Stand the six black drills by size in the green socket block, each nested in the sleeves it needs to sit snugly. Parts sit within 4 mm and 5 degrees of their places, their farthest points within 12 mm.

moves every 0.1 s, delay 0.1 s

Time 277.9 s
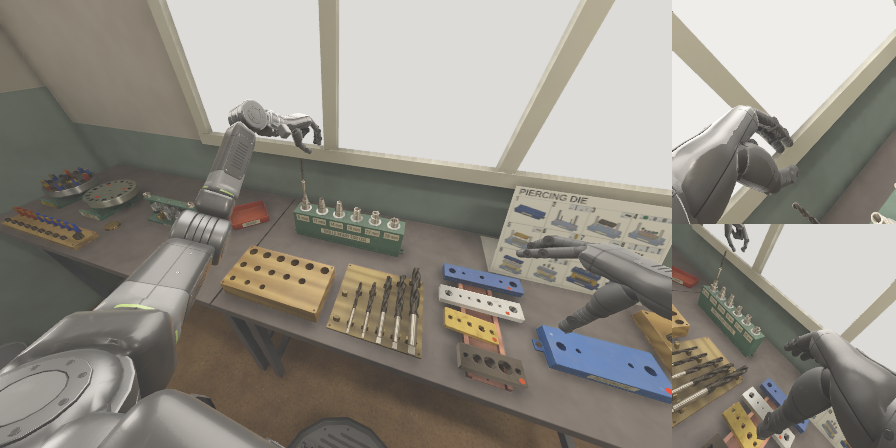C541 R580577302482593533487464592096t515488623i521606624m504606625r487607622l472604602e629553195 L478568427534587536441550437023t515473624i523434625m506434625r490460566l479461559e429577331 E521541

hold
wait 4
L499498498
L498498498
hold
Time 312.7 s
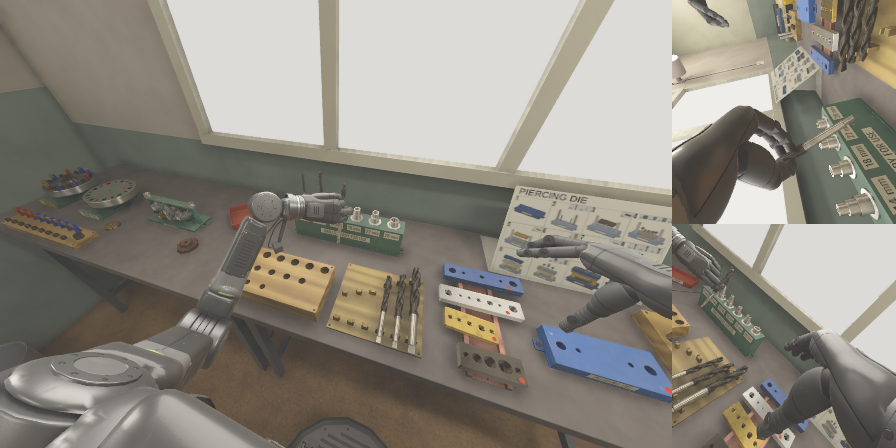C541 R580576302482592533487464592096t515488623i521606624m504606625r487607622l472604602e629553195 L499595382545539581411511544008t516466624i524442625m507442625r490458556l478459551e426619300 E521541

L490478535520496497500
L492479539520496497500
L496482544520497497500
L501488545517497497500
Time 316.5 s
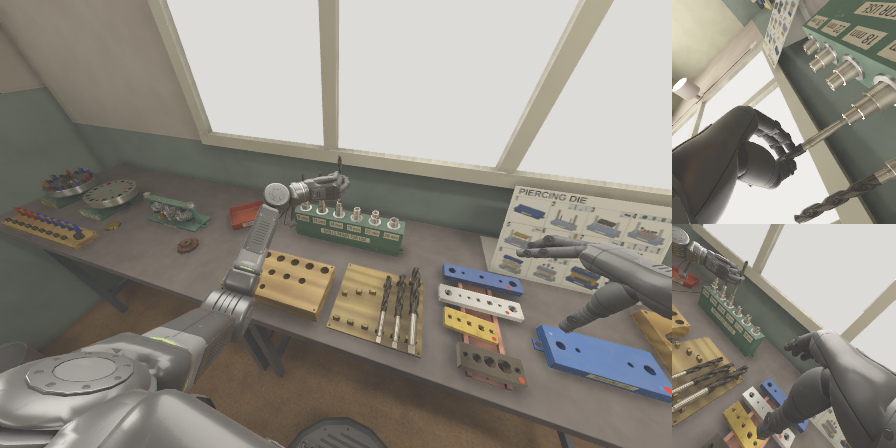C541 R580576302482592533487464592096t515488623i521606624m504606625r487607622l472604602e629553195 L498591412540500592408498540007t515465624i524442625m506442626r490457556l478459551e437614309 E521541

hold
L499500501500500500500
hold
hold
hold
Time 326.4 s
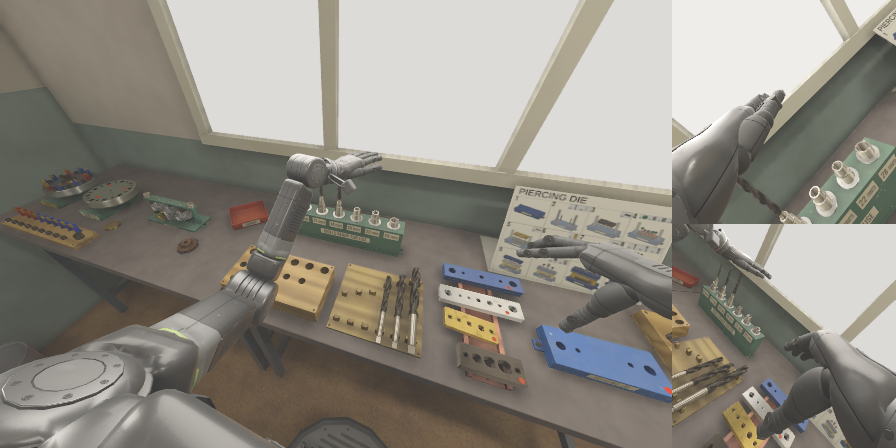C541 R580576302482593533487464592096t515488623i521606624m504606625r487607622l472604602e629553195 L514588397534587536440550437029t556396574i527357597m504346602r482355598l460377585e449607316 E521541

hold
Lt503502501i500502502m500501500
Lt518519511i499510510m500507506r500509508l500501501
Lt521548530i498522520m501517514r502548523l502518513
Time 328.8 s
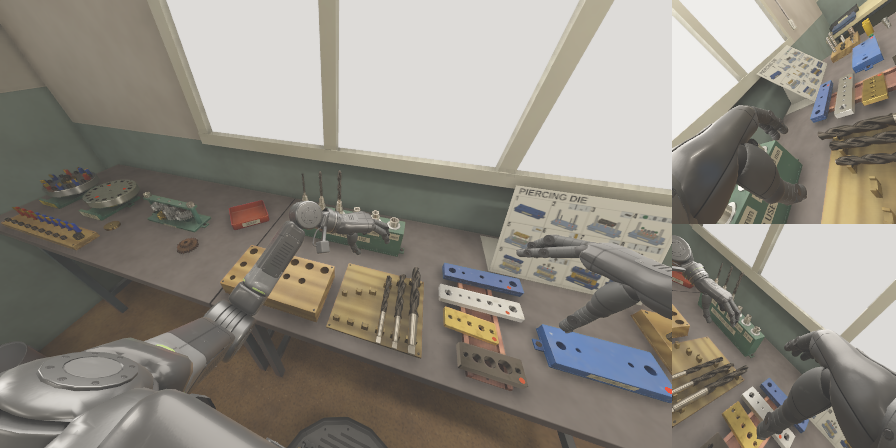C541 R580576302482592533487464592096t515488623i521606624m504606625r487607622l472604602e629553195 L523620361544590507411544491064t515494625i523414626m506415625r490460566l478461560e437619303 E521541

L507528468499521502500t500489500i500511500m500511500r500500501e505505493
L508530466499521502500t500490500i500510500m500505500
L508531464499520502500t500491500i500512500m500505500
L507531465499517502500t500491500i500506500m500505500
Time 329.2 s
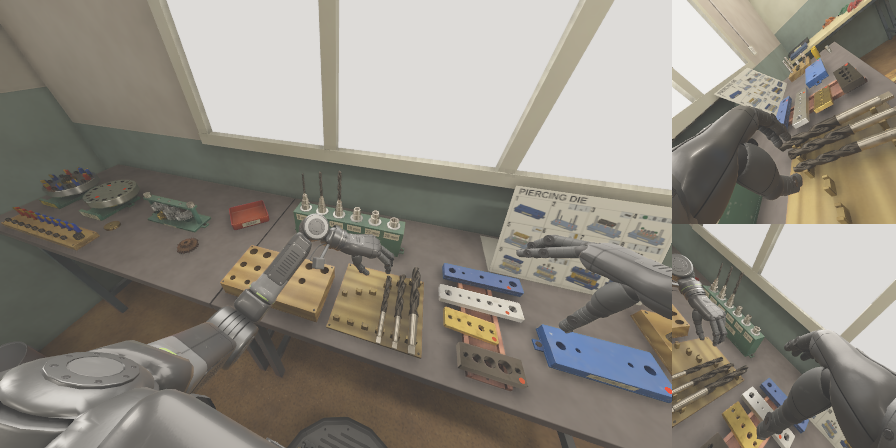C541 R580576302482592533487464592096t515488623i521606624m504606625r487607622l472604602e629553195 L526632347541591494411542516040t515481625i523427626m506425625r490460566l478461560e439621300 E521541

L506526469499514501500t500495500i500506500m500505500
L504518478499509501500t500496500m500505500
L502509488500505500500t500499499i500503499m500501499
L500504495t500491498i500505499m500504499r500500498l501500499
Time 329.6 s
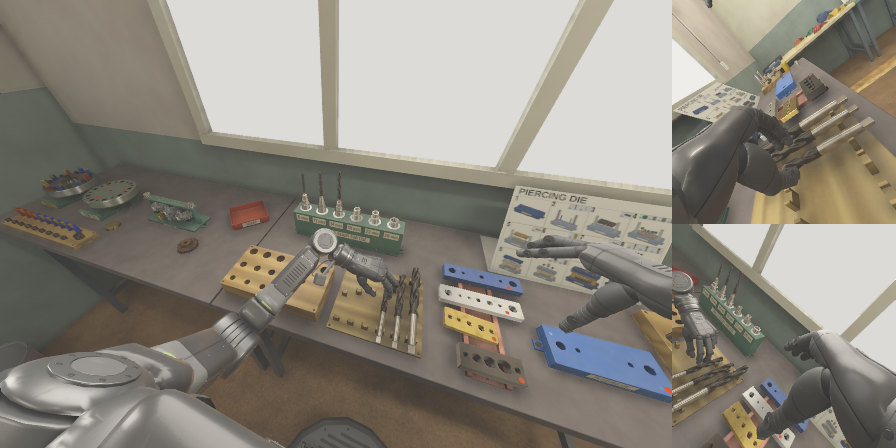C541 R580576302482592533487464592096t515488623i521606624m504606625r487607622l472604602e629553195 L528640337539591487413541528029t515476625i523433626m506431625r490460566l478461560e440623298 E521541

Lt500498500i500501500m500501500r500500499
Lt500492498i500504499m500504499r500500498
Lt500502501i500498501m500501501r500500501l500500501
Li500498500l500500501
hold
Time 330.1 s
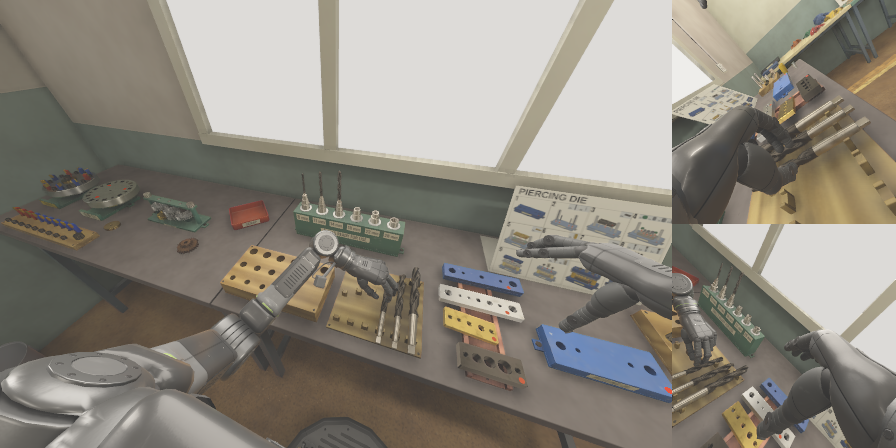C541 R580576302482592533487464592096t515488623i521606624m504606625r487607622l472604602e629553195 L528641337539591487413541529023t515472624i523434626m506434625r490460566l479461560e440623297 E521541

hold
L499499501
hold
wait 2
L501503499
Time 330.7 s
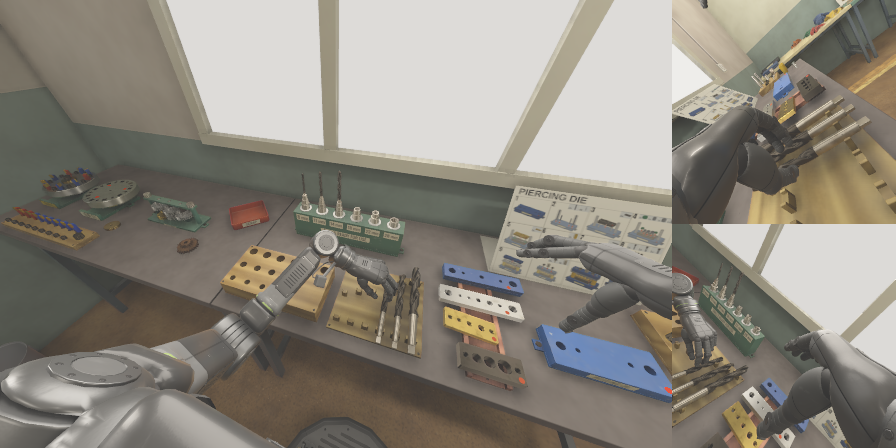C541 R580576302482592533487464592096t515488623i521606624m504606625r487607622l472604602e629553195 L528641337539591487413541529024t515473624i523433625m506433626r490460566l479461560e440623298 E521541

L502506499
L503511498
L504514497
L504513497
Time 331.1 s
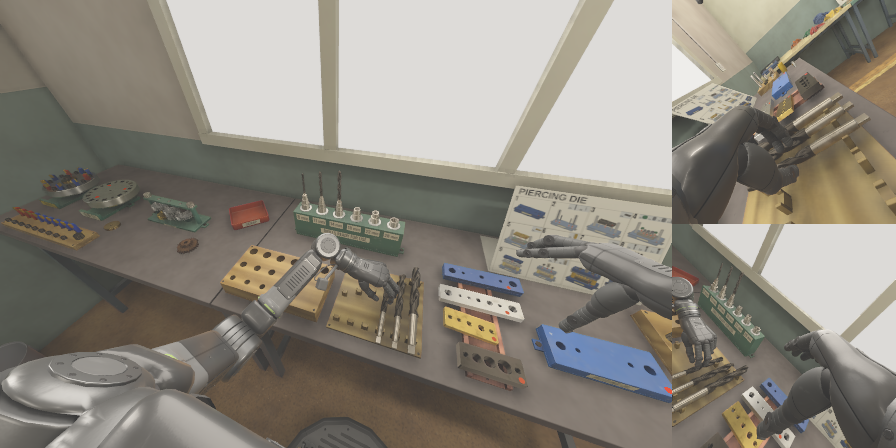C541 R580576302482592533487464592096t515488623i521606624m504606625r487607622l472604602e629553195 L529645336539591487413541529024t515473624i523433625m506433626r490460566l479461560e441624296 E521541

L503509498t500497500i500502500m500504500
L501504499t500494500i500504500m500506500
L500502500i500504500m500506500
L499500500500499500500t500495500i500504500m500506499
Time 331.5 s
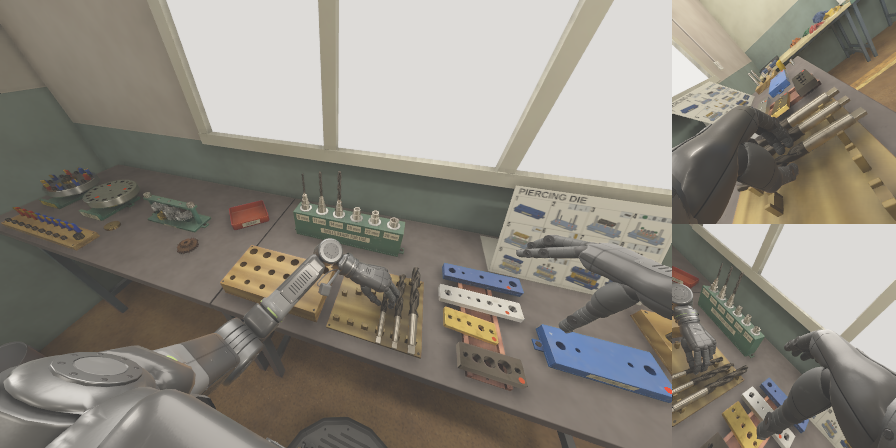C541 R580576302482592533487464592096t515488623i521606624m504606625r487607622l472604602e629553195 L531647336539591487413541529016t515469625i523436625m506438626r490460566l479461560e442624296 E521541

Lt499500500i500504500m500501499
Li500504500
Lt500500499i500505500
Lt501493498i500501499m500504499l500500499
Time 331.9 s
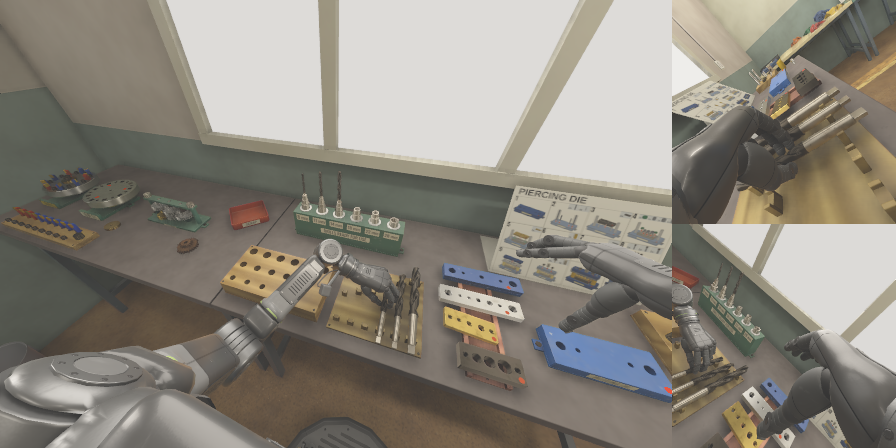C541 R580576302482592533487464592096t515488623i521606624m504606625r487607622l472604602e629553195 L531647336539591487413541528015t515469625i524439626m506439625r490460566l479461560e441624295 E521541

Lt502484495i499505497m500508497r500500497l500500498
Lt503476492i498509496m499511496l501500497
L499496500t502476491i498510496m499511495r500500497
L500489500t502478492r500500497l501500497
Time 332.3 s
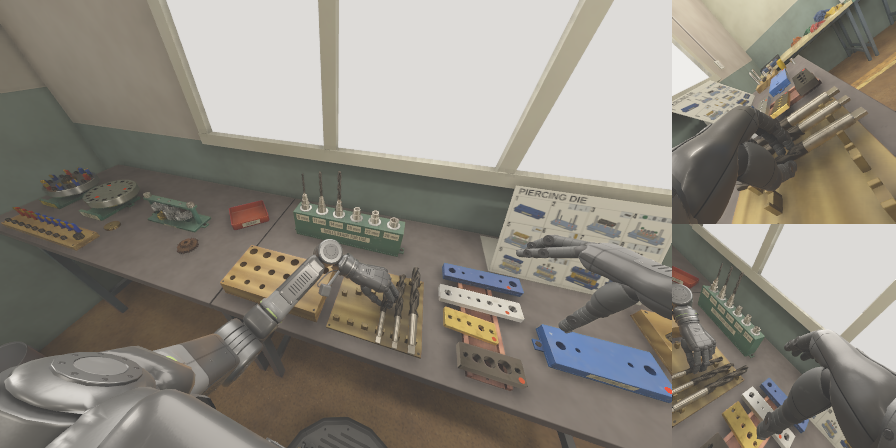C541 R580576302482592533487464592096t515488623i521606624m504606625r487607622l472604602e629553195 L530647336539591487413541528011t515466624i523440625m506440625r490460563l479461557e441624295 E521541

L499477502504500499500r500500497
L496463505509499498500m500511495r500500497l500500498
L492455511515498498500i499510497r500500497l500500498
L489455517518497497500
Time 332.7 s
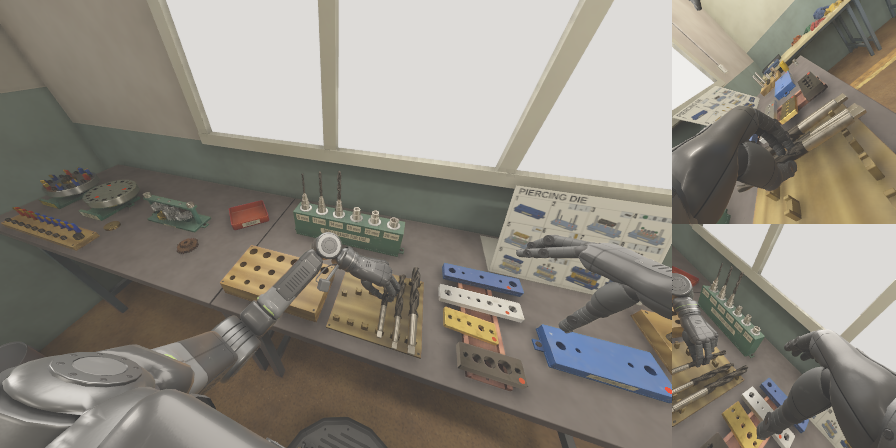C541 R580577302482592533487464592096t515488623i521606624m504606625r487607622l472604602e629553195 L529636338540592498413539531011t515466624i523440625m507440625r490460560l479461555e439623298 E521541

L488460522519497497500r500499497l500499498
L486467525520496497500
L486469526520496497500
L487472525520497497500r499499499l500499498
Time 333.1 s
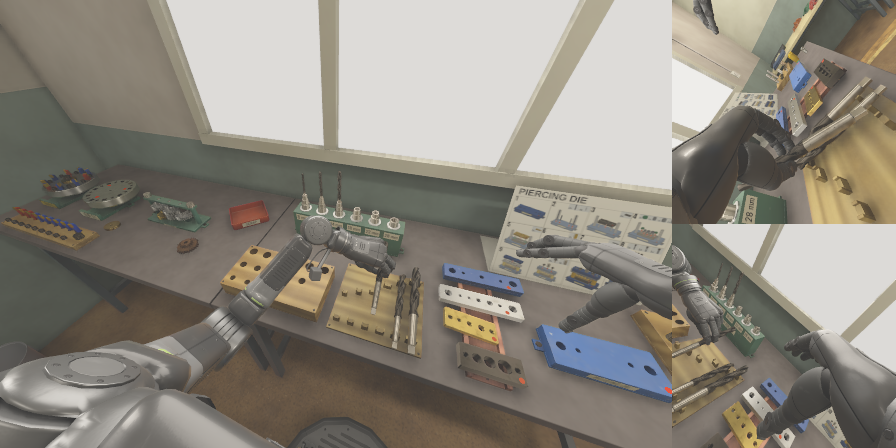C541 R580576302482592533487464592096t515488623i521606624m504606625r487607622l472604602e629553195 L525622349543587525413533537011t515467624i524440625m507440625r490459557l479460553e434620301 E521541

L487474524520497497500
L487475523520497496500e493498501
L487475522520497496500r500498499l500499499
L488476522520497497500
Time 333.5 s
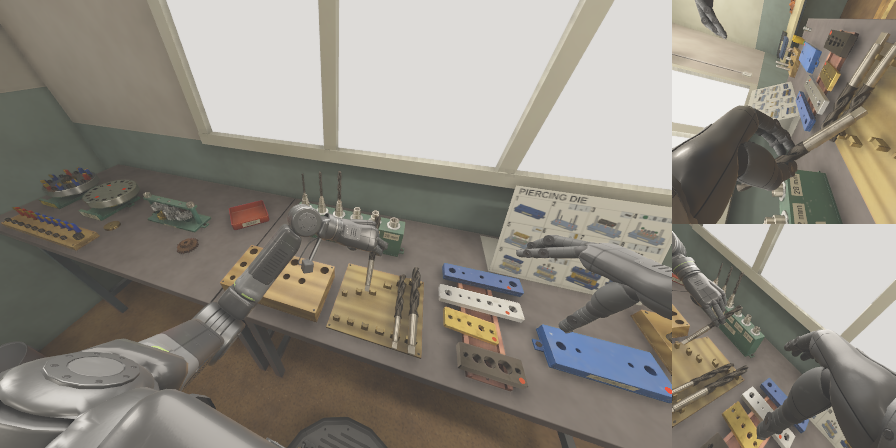C541 R580576302482593533487464592096t515488623i521606624m504606625r487607622l472604602e629553195 L520611359546574549413526541011t515467624i524440625m507440625r490458557l478459551e431618302 E521541

L489477522520496497500
L489476523520496497500
L488477524520497497500
L489477525520497497500
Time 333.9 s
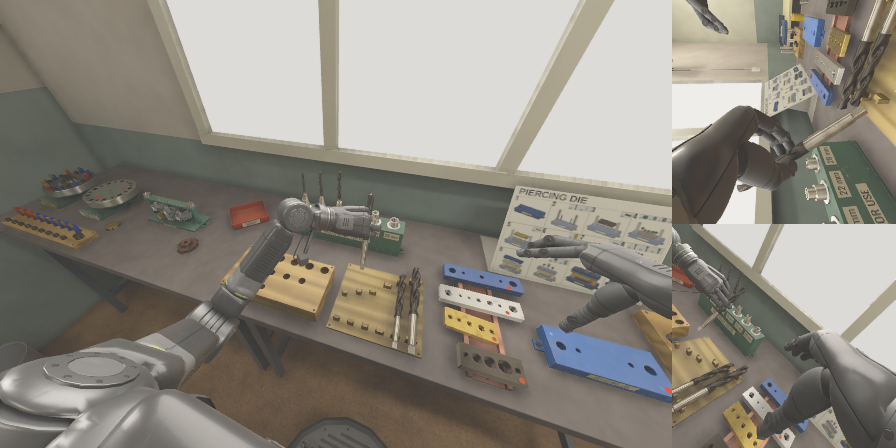C541 R580576302482592533487464592096t515488623i521606624m504606625r487607622l472604602e629553195 L516602369545556569412518543011t516467624i524440625m507440625r490457556l478458550e428617303 E521541

L489477526520497497500
L490477527520496497500
L490477530520496497500
L492477532520497497500e505497505
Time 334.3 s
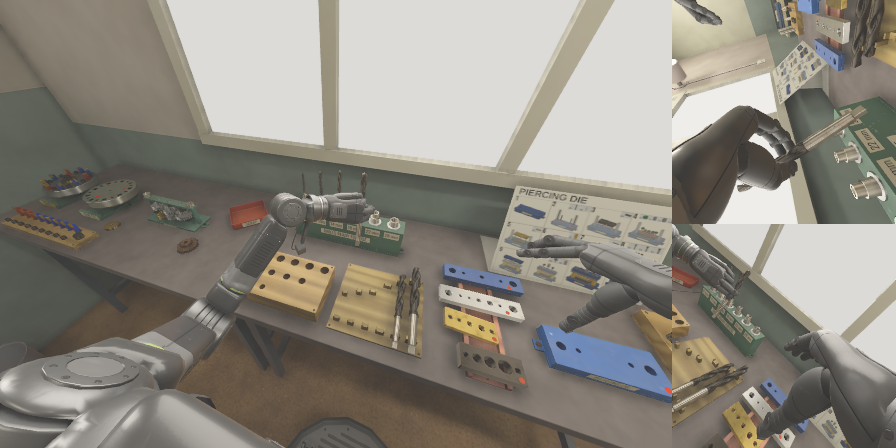C541 R580576302482593533487464592096t515488623i521606624m504606625r487607622l472604602e629553195 L513592381543533584410509543011t516466624i524440625m507440625r490457556l478458550e427616304 E521541

L494479536520497497500
L498482542520497496500
L503488542518497497500
L507495538514498498500
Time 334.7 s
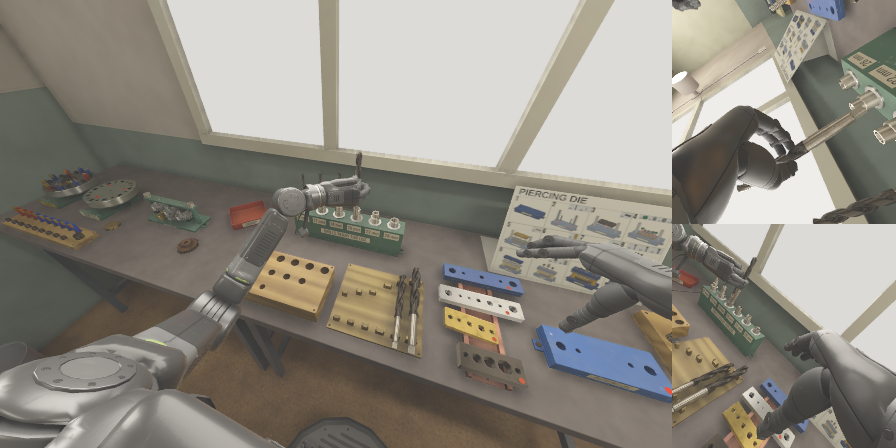C541 R580577302482593533487464592096t515488623i521606624m504606625r487607622l472604602e629553195 L512585398541508591409502541011t516466624i524440625m507440625r490457556l478458550e431613308 E521541

L508502528509498499500
L505505518
L503505508
L500502502
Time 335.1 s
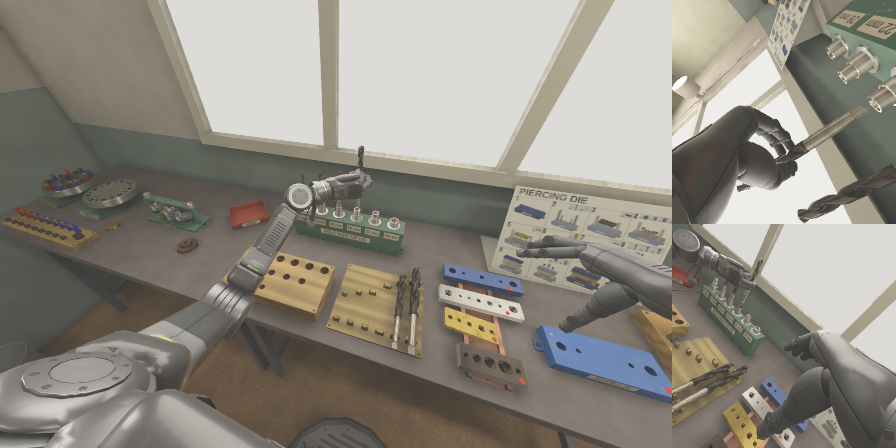C541 R580577302482593533487464592096t515488623i521606624m504606625r487607622l472604602e629553195 L514587406539500592408500539011t516466624i524440625m507440625r490457556l478458550e436612311 E521541

hold
hold
hold
Lm499512494
hold
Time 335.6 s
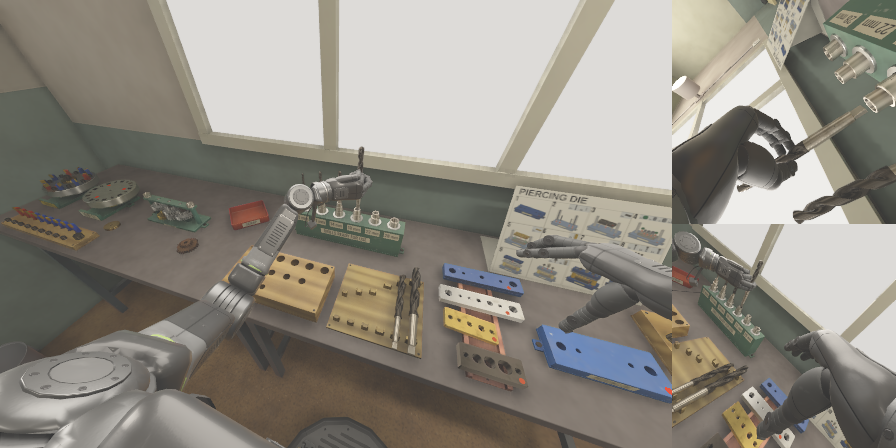C541 R580577302482593533487464592096t515488623i521606624m504606625r487607622l472604602e629553195 L514587407539501592408500539011t516466624i524440625m507440625r490457556l478458550e436612311 E521541

hold
L499497498
hold
hold
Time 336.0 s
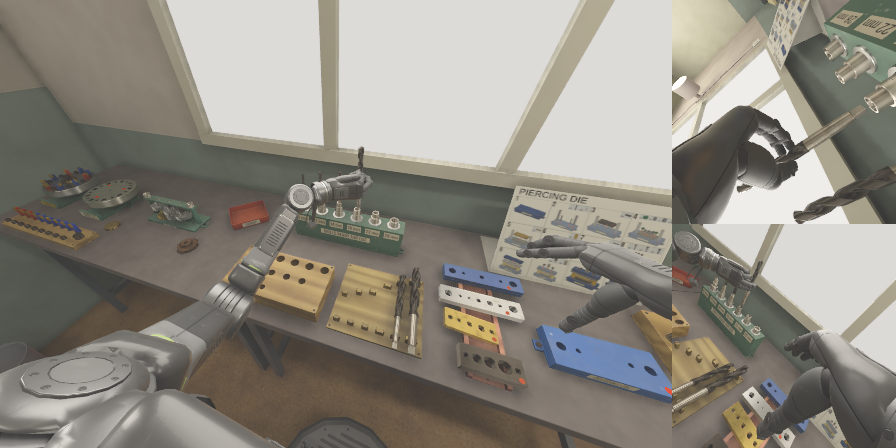C541 R580577302482593533487464592096t515488623i521606624m504606625r487607622l472604602e629553195 L514587406539500592408500539011t516467624i524440625m507440625r490457556l478458550e436612311 E521541

L499498499
hold
L499498499
L499501498501500501500
L498504498501500503500
L498506498
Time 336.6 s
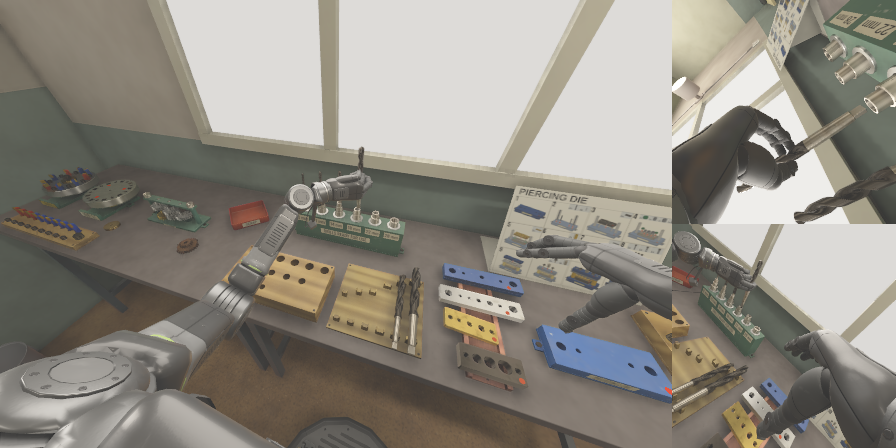C541 R580577302482593533487464592096t515488623i521606624m504606625r487607622l472604602e629553195 L514588406539501592408498539011t516466624i524440625m507440625r490457556l478458550e436612311 E521541

L498506498
L499504499
hold
hold
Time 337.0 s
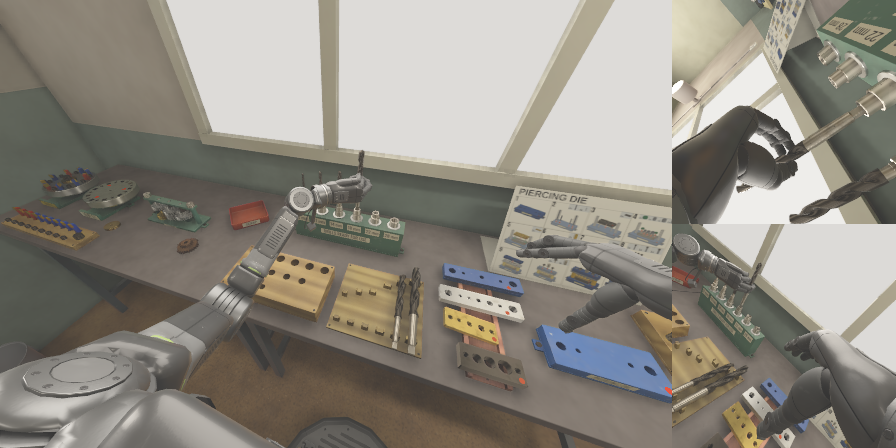C541 R580577302482592533487464592096t515488623i521606624m504606625r487607622l472604602e629553195 L514589406539500592408497539011t516466624i524440625m507440625r490457556l478458550e436612311 E521541

hold
L499503500t501475490i498511496m498513494
L499504499t502473489i498512495m498514493
L499504499
hold
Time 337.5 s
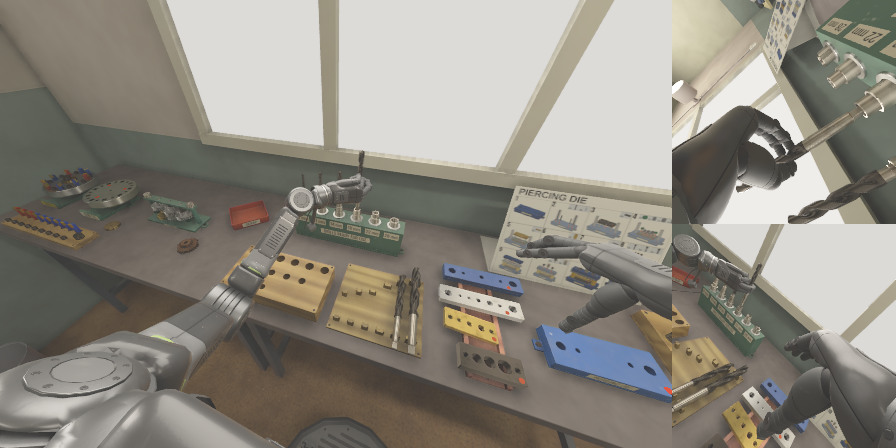C541 R580577302482592533487464592096t515488623i521606624m504606625r487607622l472604602e629553195 L514590406539500592408497539011t515466624i524440625m506440625r490457556l478458550e436613310 E521541

hold
hold
L499506501
L499510500
L499510500
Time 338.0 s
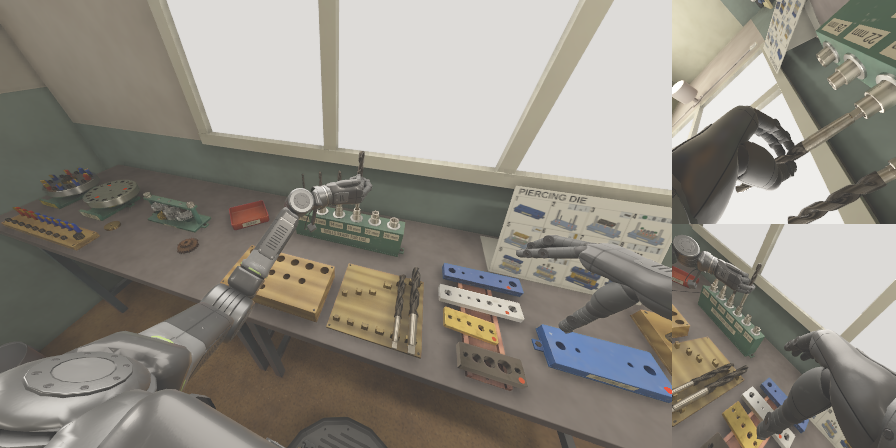C541 R580577302482592533487464592096t515488623i521606624m504606625r487607622l472604602e629553195 L514591406539500592408497539011t514466624i524440625m506441625r490457556l478458550e436613310 E521541

hold
hold
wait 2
L499508501t506472489
hold
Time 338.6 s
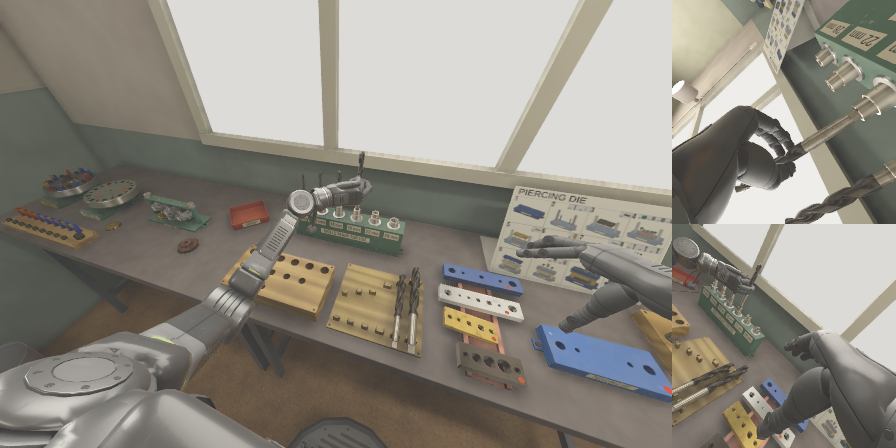C541 R580577302482592533487464592096t515488623i521606624m504606625r487607622l472604602e629553196 L514591406539500592408498539011t513466624i524440625m506440625r490457556l478458550e436613310 E521541

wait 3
L499508501
hold
hold
L499500501500500500500t507472489m500515493
hold
hold
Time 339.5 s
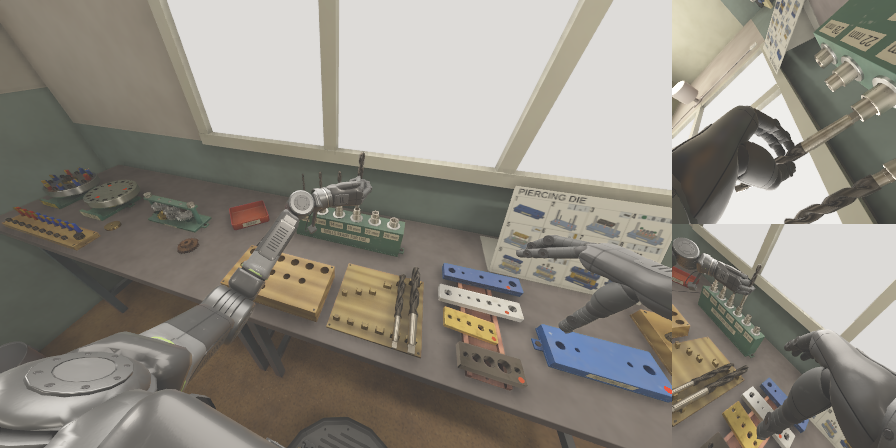C541 R580577302482592533487464592096t515488623i521606624m504606625r487607622l472604602e629553195 L515591406539499592408498539011t514466624i524440625m507440625r490457556l478458550e436613310 E521541

hold
hold
L499499500500500500500
hold
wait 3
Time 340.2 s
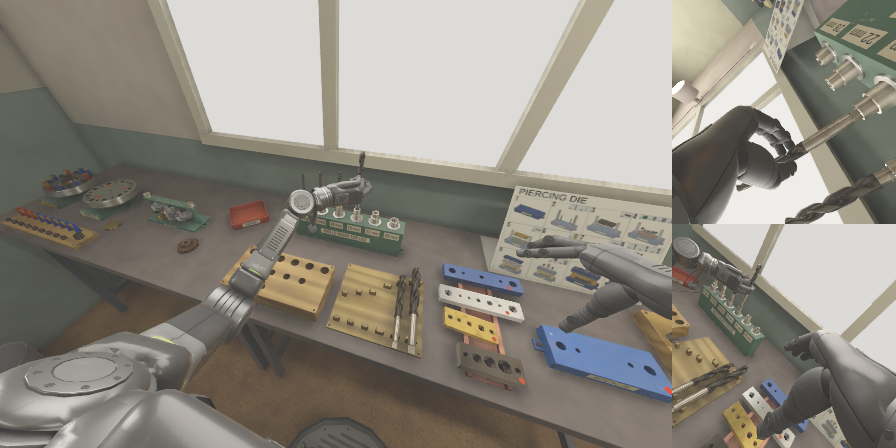C541 R580577302482592533487464592096t515488623i521606624m504606625r487607622l472604602e629553195 L515591406539499592408498539011t515466624i524440625m508440625r490457556l478458550e436613310 E521541

L499499500t506472488i497513495m498515492
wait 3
L499505499499500500500t504481493i498508497m498510495
L499510499499499501500t501496499i500502499m499503499
L499510499t500501500i500499500m500499500
Lt502501500i501498500m501498500
L499503501499500500500t502501500i500498500m501497500
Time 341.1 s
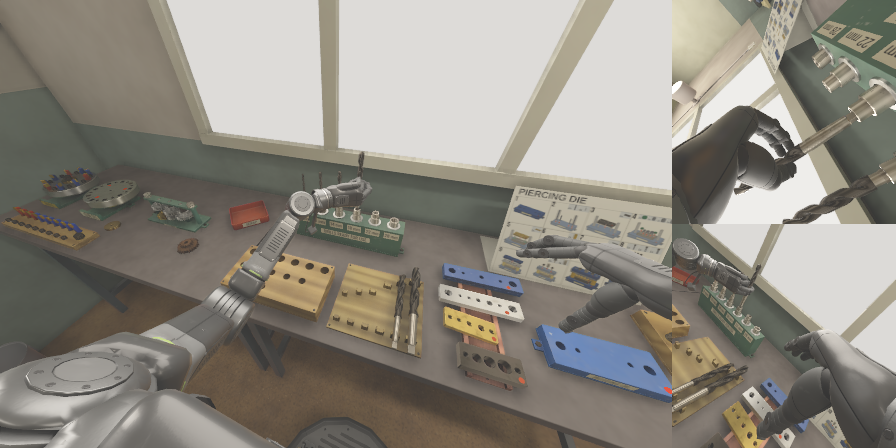C541 R580577302482592533487464592096t515488623i521606624m504606625r487607622l472604602e629553195 L514593406538500592408497538014t514469625i524439625m507440625r490457556l478458550e436614309 E521541

Lt501501500i500497500
L498499499t500507500i500493501m500494500r500501502l500501501
L498498497t500508500i500491501m499492500r500503503l501502505
L496499493i500494500r500502506l500502504
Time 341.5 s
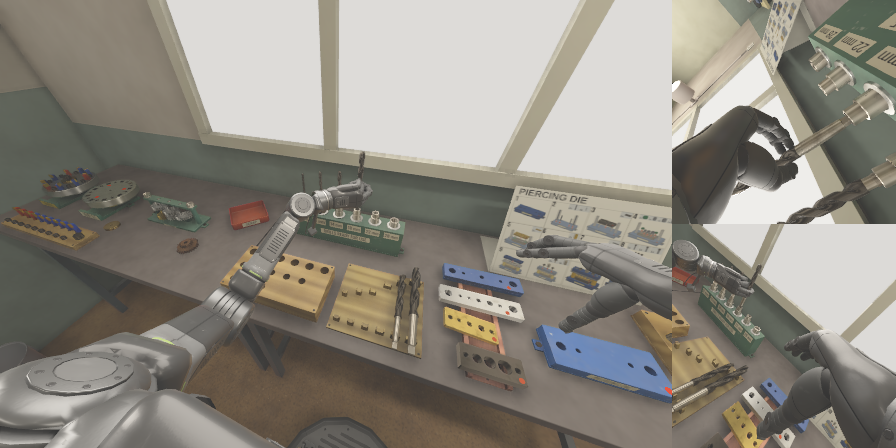C541 R580577302482593533487464592096t515488623i521606624m504606625r487607622l472604602e629553195 L514594406538501592408497538023t515472625i524434625m508435625r490458557l478459551e436614309 E521541

L494497488r500501504l501502506
L492488483497499498500
L492478481494498497500r500500502l501500504
L493472485489497495500r500500502l500500502
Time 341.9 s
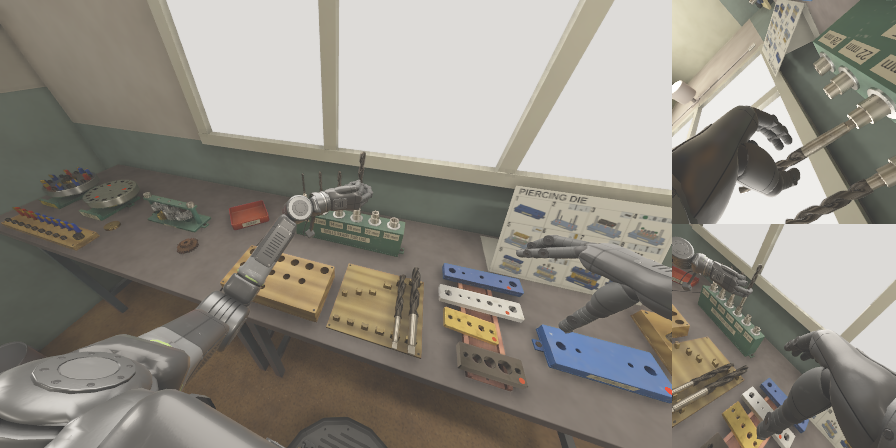C541 R580577302482593533487464592096t515488623i521606624m504606625r487607622l472604602e629553195 L512591401537503593407499537032t515477625i524430625m507430625r490460562l479461557e432615306 E521541

L496472492484496493500r500500502l500500502
L499472497482495492500r500500502
L500474498481495492500r500500502e519494510
L500476499481495492500r500500502
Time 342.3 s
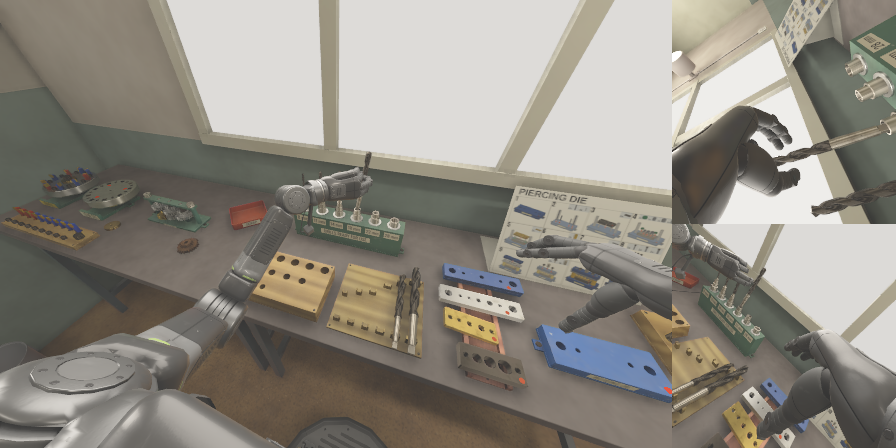C541 R580577302482593533487464592096t515488623i521606624m504606625r487607622l472604602e629553195 L511581398533519592406515531032t515477625i524430625m507430625r490460564l478461560e435613310 E521541

L499477499482494492500
L499477499482494492500
L500477499482495492500
L500478500482495492500
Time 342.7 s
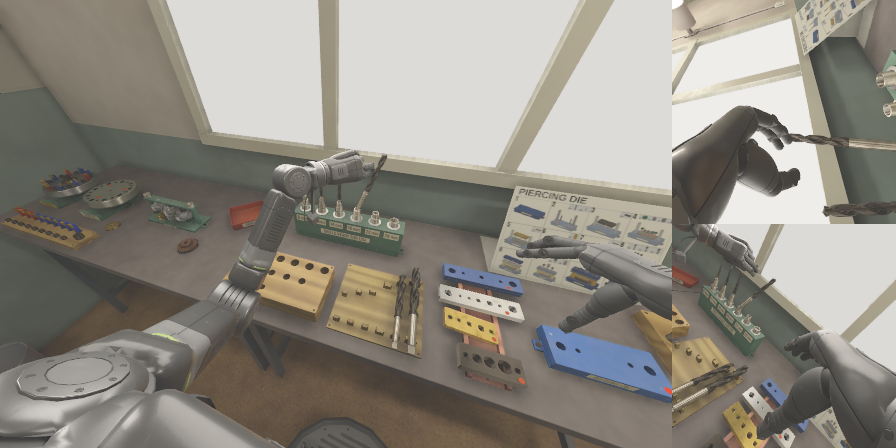C541 R580577302482593533487464592096t515488623i521606624m504606625r487607622l472604602e629553195 L511573397529539587407531518032t515477625i524430625m507430625r490460566l478461560e442609314 E521541

L501479501481495492500
L501480501481494492500
L501479502482494492500
L502479502482495492500
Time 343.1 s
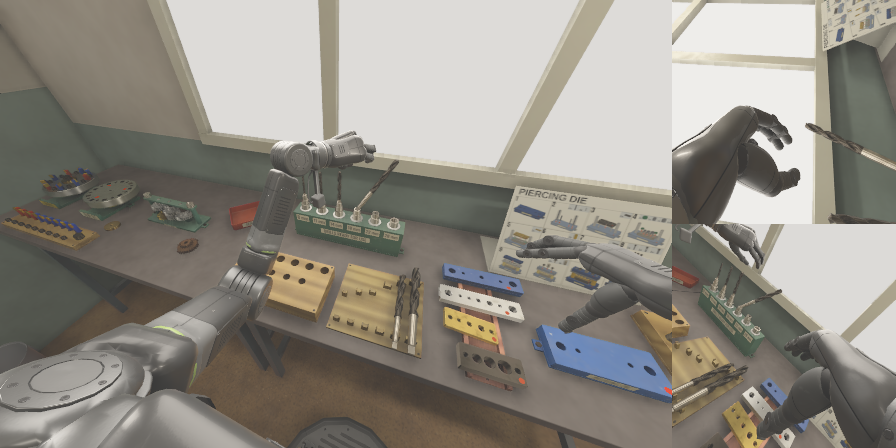C541 R580577302482593533487464592096t515488623i521606624m504606625r487607622l472604602e629553195 L512566397529557577410544501032t515477625i524430625m507430625r490460566l478461560e449603320 E521541

L502480503482495492500
L505480505482495492500
L506482507482495493500e508474515
L509485510482495492500e507474514
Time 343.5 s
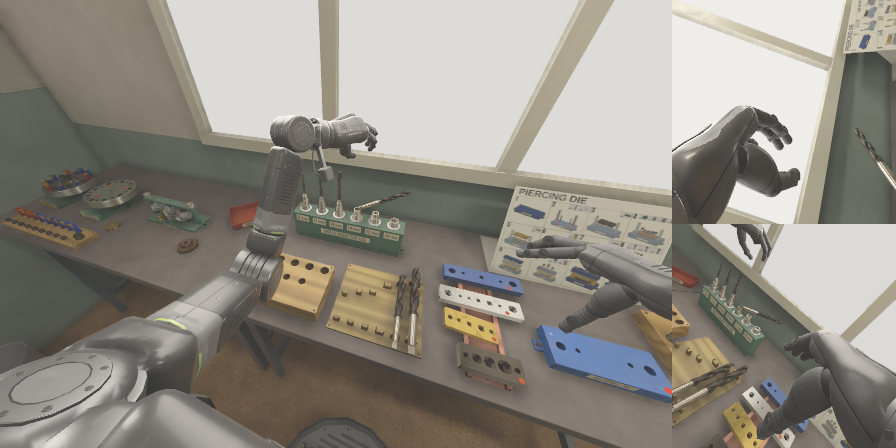C541 R580577302482593533487464592096t515488623i521606624m504606625r487607622l472604602e629553195 L514559399531572563416551483032t515477625i524430625m507430625r490460566l478461560e455593325 E521541

L510490513482494492500e505475512
L513494515482494492500e506476510
L514496516482495492500e504475510
L515498517484495492500e504476509
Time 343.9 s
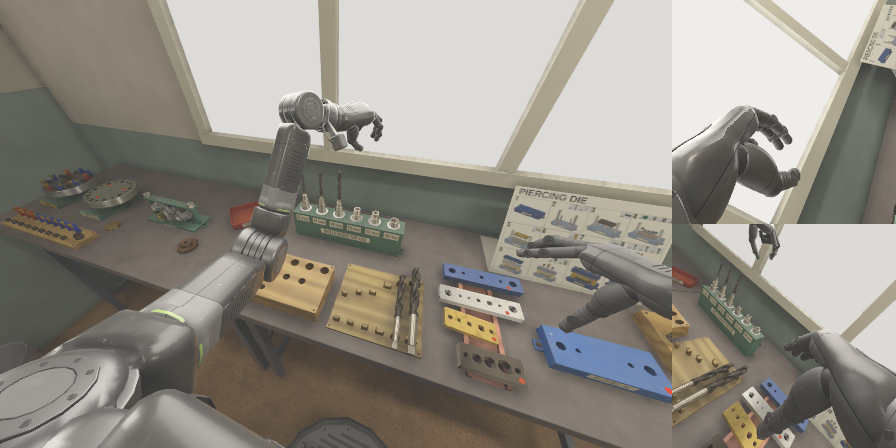C541 R580577302482592533487464592096t515488623i521606624m504606625r487607622l472604602e629553195 L519556403535582545423553463032t515477625i524430625m507430625r490460566l478461560e457583330 E521541

L514498516486495493500e507477507
L511498512489497495500e507481505
L507498507493498497500e504487503
hold
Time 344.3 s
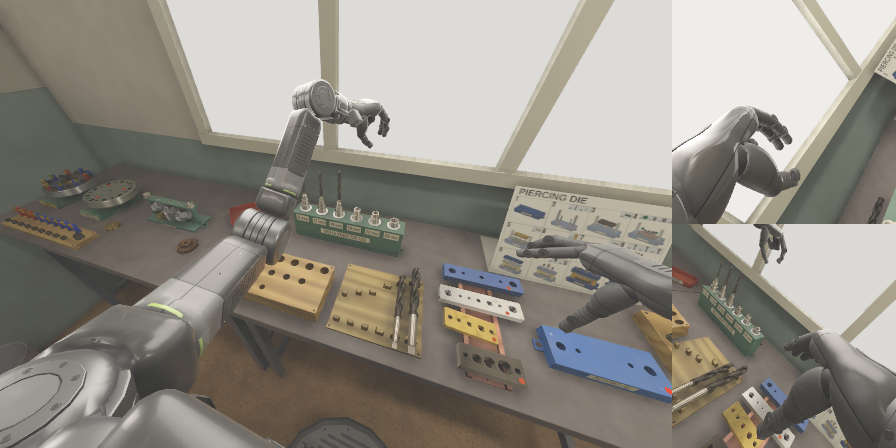C541 R580577302482593533487464592096t515488623i521606624m504606625r487607622l472604602e629553195 L525555409540586531430550449032t515477625i524430625m507430625r490460566l478461560e459575332 E521541

L499499501
L498499500
hold
hold
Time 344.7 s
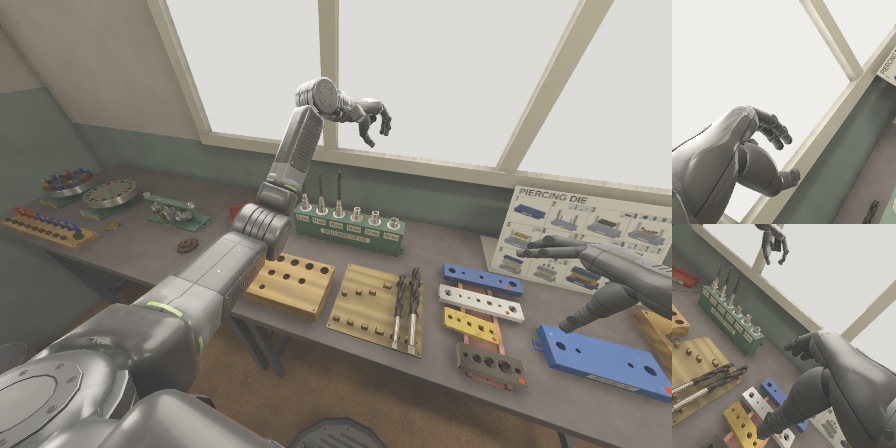C541 R580577302482593533487464592096t515488623i521606624m504606625r487607622l472604602e629553195 L526556409540587530431550448032t515477625i524430625m507430625r490460566l478461560e459575332 E521541

hold
hold
L497499500
hold
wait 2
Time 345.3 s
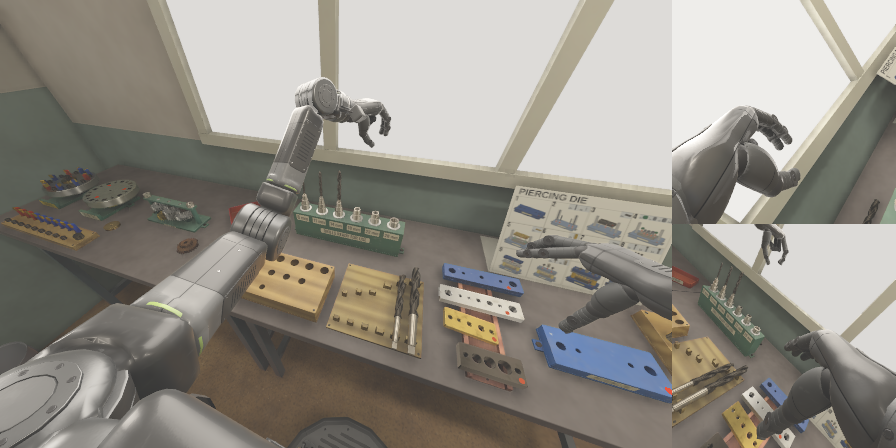C541 R580577302482593533487464592096t515488623i521606624m504606625r487607622l472604602e629553195 L525556409540587530431550448032t515477625i524430625m507430625r490460566l478461560e459575332 E521541

hold
L497499499
L495499499 B501499499
L492499498 B502497498
L490499498500499499500 B503496497
L489499498 B504495496
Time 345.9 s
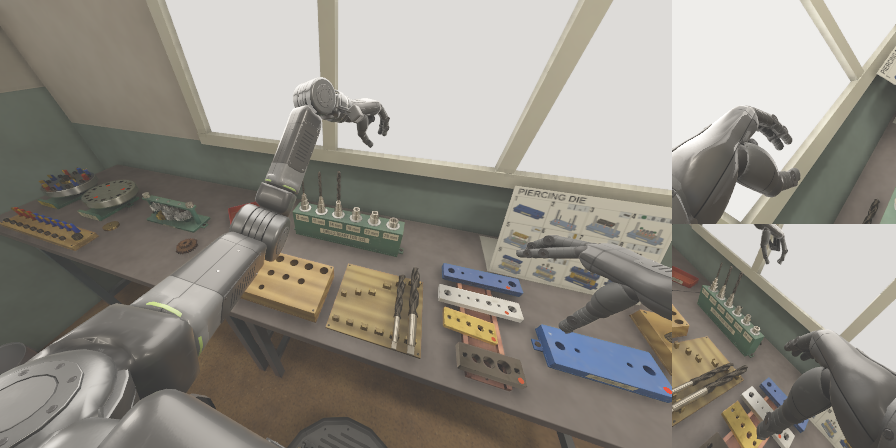C541 R580576302482593533487464592096t515488623i521606624m504606625r487607622l472604602e630553195 L524556409540587531431550448032t515477625i524430625m507430625r490460566l478461560e458576332 E521541

L487499498500499500500 B505494495
L484499498 B505493495
L481499497500499500500 B506493495
L479499496500498500500 B507492494
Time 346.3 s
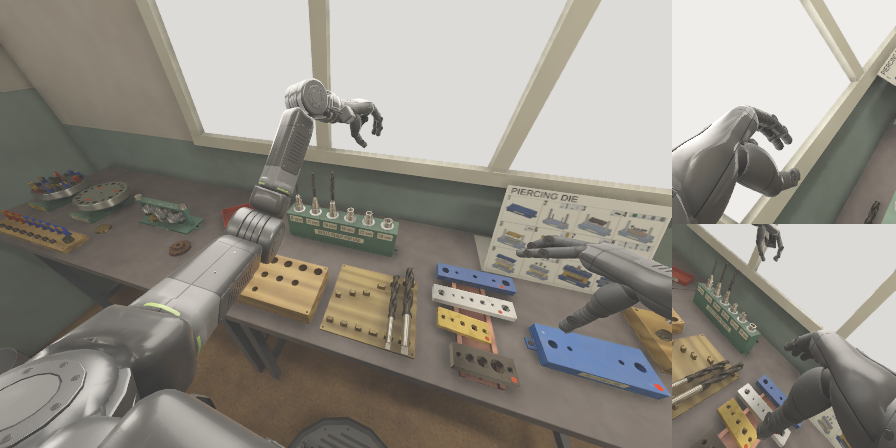C541 R580577302482593533487464592096t515488623i521606624m504606625r487607622l472604602e629553195 L518556409540586531432550447032t515477625i524430625m507430625r490460566l478461560e454578332 E521541

L476499496 B508491493
L475499496499498500500 B508490492
L474499496 B508489492
L473499495500498500500 B508488491
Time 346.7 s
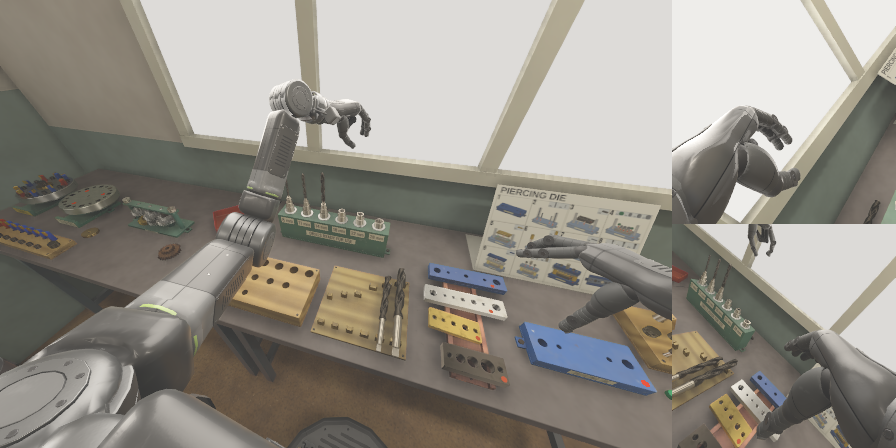C541 R580577302482593533487464592096t515488623i521606624m504606625r487607622l472604602e630553194 L509556408539586532433550445032t515477625i524430625m507430625r490460566l478461560e449581332 E521541

L472498495 B509488491
L470498494500498500500 B510488490
L468499495500498500500 B510488490
L469500495500498500500 B510487490
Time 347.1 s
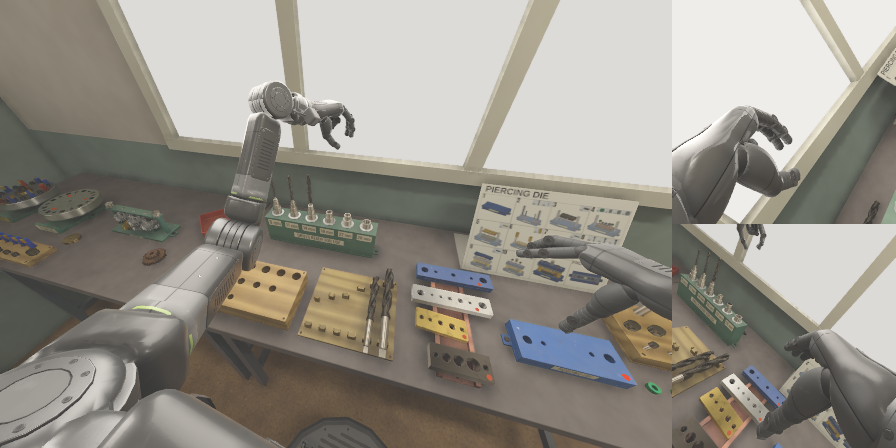C541 R580577302482592533487464592096t515488623i521606624m504606625r487607622l472604602e630553195 L498555406538586533435550444032t515477625i524430625m507430625r490460566l478461560e442583331 E521541

L468500494500498500500 B510487490
L469498493500498500500 B511487490
L470499492499498500500 B510487490
L468499493499498500500 B510487490
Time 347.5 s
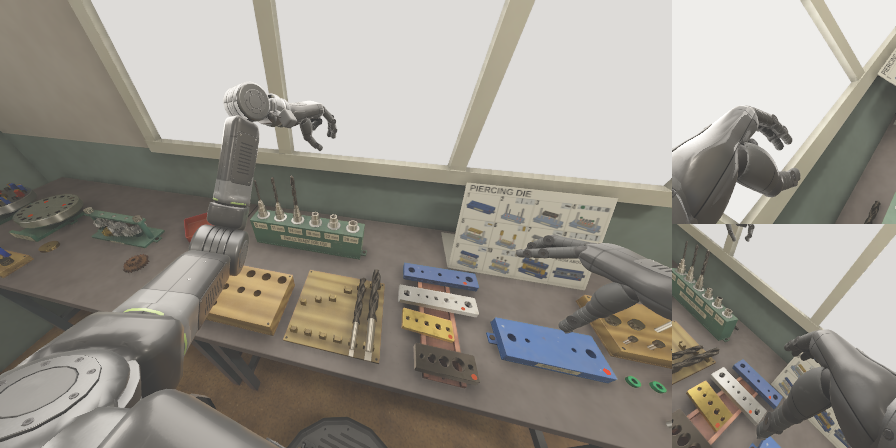C541 R580577302482592533487464592096t515488623i521606624m504606625r487607622l472604602e630553195 L486555404537586534436551442032t515477625i524430625m507430625r490460566l478461560e435586329 E521541

L469499493500498500500 B510487490
L469498492500498500500 B510487490
L471499492500498500500 B510487491
L472499493500498500500 B510488491
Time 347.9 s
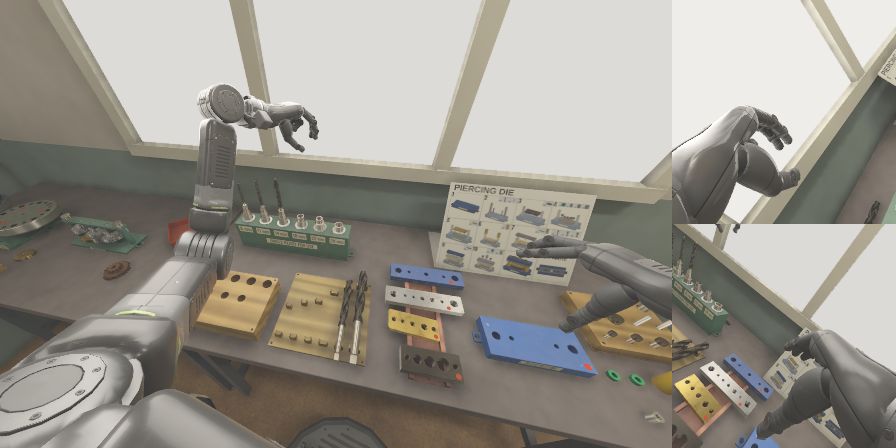C541 R580577302482593533487464592096t515488623i521606624m504606625r487607622l472604602e630553195 L473556401536586535438550440032t515477625i524430625m507430625r490460566l478461560e427587327 E521541

L473499493500498500500 B509489491
L475500493500498500500 B508490492
L475499493500498500500 B508490493
L476499493 B508490493
